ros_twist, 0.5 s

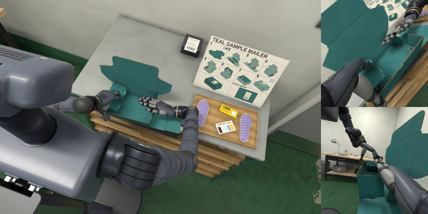R 407 -157 860, -42 60 -68, 26 80 54, 29, tips 55 104 74, 26 142 99, 4 153 102, -18 145 97, -41 124 84. L 376 36 901, 12 -4 -99, -95 28 -12, 96, tips 15 12 123, 21 -104 125, 5 -107 124, -13 -107 122, -28 -104 102. Base. Camera -39 -268 1856, 46 7 -88, 32 -94 10

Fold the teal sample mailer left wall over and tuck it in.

right_twist: {linear: {x: 0.000, y: 0.000, z: 0.000}, angular: {x: 0.00, y: 0.00, z: 0.00}}
right_gripper: {position: 0.029}
right_thumb: {thumb_x: 0.000, thumb_y: 0.000, thumb_z: 0.000}
right_index: {index_x: 0.000, index_y: 0.000, index_z: 0.000}
right_middle: {middle_x: 0.000, middle_y: 0.000, middle_z: 0.000}
right_ring: {ring_x: 0.000, ring_y: 0.000, ring_z: 0.000}
right_little: {little_x: 0.002, little_y: 0.000, little_z: 0.002}
left_twist: {linear: {x: 0.032, y: 0.001, z: -0.006}, angular: {x: 0.01, y: 0.01, z: 0.00}}
left_gripper: {position: 0.096}
left_thumb: {thumb_x: 0.000, thumb_y: 0.000, thumb_z: 0.000}
left_index: {index_x: 0.000, index_y: 0.000, index_z: 0.000}
left_middle: {middle_x: -0.003, middle_y: 0.001, middle_z: 0.002}
left_ring: {ring_x: 0.000, ring_y: 0.000, ring_z: 0.000}
left_little: {little_x: 0.000, little_y: 0.000, little_z: 0.000}
cmd_vel: {linear: {x: 0.000, y: 0.000}, angular: {z: 0.000}}
